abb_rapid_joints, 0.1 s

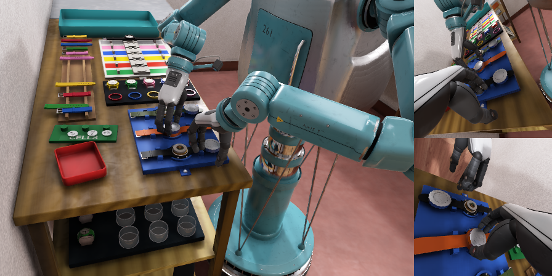R joints 45 29 -64 121 25 -77 37, 416 -31 839, 0 0 -100, 80 60 1, 41, tips 15 18 125, 24 74 125, 6 74 125. L joints 55 52 -64 117 77 -58 -24, 402 129 858, 0 0 -100, -19 98 0, 50, tips 15 -14 125, 24 -79 125, 6 -79 126. Torso joints 286. Base. Camera 735 593 1297, -47 -67 -57, -86 51 11
T_ROB_R: MoveAbsJ [45.4,28.9,-64.1,120.9,25.4,-76.7,37.4], vmax, fine, tool0;
T_ROB_R: g_MoveTo 40.8;
T_ROB_R: Set_thumb [14.7,18.4,124.7];
T_ROB_R: Set_index [23.6,74.4,125.4];
T_ROB_R: Set_middle [6.2,74.0,125.3];
T_ROB_L: MoveAbsJ [55.2,51.5,-64.4,117.1,77.4,-58.1,-24.2], vmax, fine, tool0;
T_ROB_L: g_MoveTo 49.6;
T_ROB_L: Set_thumb [15.5,-14.1,124.6];
T_ROB_L: Set_index [24.2,-78.7,125.4];
T_ROB_L: Set_middle [6.2,-78.7,125.5];
Set_torso [286.5];
Set_base [0.0,0.0,0.0];

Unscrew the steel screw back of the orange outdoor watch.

T_ROB_R: MoveAbsJ [47.6,30.7,-64.9,119.0,32.8,-71.4,28.3], vmax, fine, tool0;
T_ROB_R: g_MoveTo 25.4;
T_ROB_R: Set_thumb [15.7,25.4,123.7];
T_ROB_R: Set_index [23.6,73.4,125.4];
T_ROB_R: Set_middle [6.2,73.0,124.3];
T_ROB_L: g_MoveTo 49.9;
T_ROB_L: Set_thumb [15.5,-14.2,124.6];
T_ROB_L: Set_index [24.2,-78.9,125.4];
T_ROB_L: Set_middle [6.2,-79.3,125.5];
